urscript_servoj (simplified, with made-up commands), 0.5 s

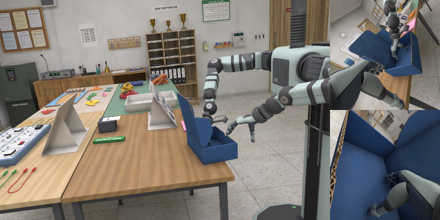R joints 90 29 54 100 16 16 -78, 491 -43 798, 2 3 -100, 66 75 3, 79, tips 13 -5 104, 18 90 104, 4 82 106, -10 90 102. L joints 102 81 59 142 24 23 -90, 384 173 926, 18 -15 -97, -73 64 -24, 81, tips 13 11 103, 18 -89 104, 4 -90 105, -11 -90 102. Torso joints 741. Base. Camera 747 1165 1355, -6 -96 -27, -99 9 -10
right: servoj([1.5753, 0.5119, 0.9468, 1.7412, 0.2865, 0.2849, -1.3575])
right: rq_move(6)
right: set_thumb([0.013, -0.005, 0.104])
right: set_index([0.018, 0.090, 0.104])
right: set_middle([0.004, 0.082, 0.106])
right: set_ring([-0.010, 0.090, 0.102])
left: servoj([1.7888, 1.4194, 1.0280, 2.4841, 0.4199, 0.3942, -1.5643])
left: rq_move(0)
left: set_thumb([0.013, 0.011, 0.103])
left: set_index([0.018, -0.089, 0.104])
left: set_middle([0.004, -0.090, 0.105])
left: set_ring([-0.011, -0.090, 0.102])
set_torso([0.741])
set_base([0.000, 0.000, 0.0000])

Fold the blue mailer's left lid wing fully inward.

right: servoj([1.5486, 0.4189, 0.9837, 1.4634, 0.3056, 0.0964, -1.3794])
right: rq_move(0)
right: set_thumb([0.012, -0.010, 0.103])
right: set_middle([0.003, 0.089, 0.106])
left: servoj([1.7902, 1.4186, 1.0289, 2.4840, 0.4221, 0.3935, -1.5615])
left: set_index([0.018, -0.090, 0.105])
left: set_ring([-0.011, -0.091, 0.102])
set_torso([0.740])
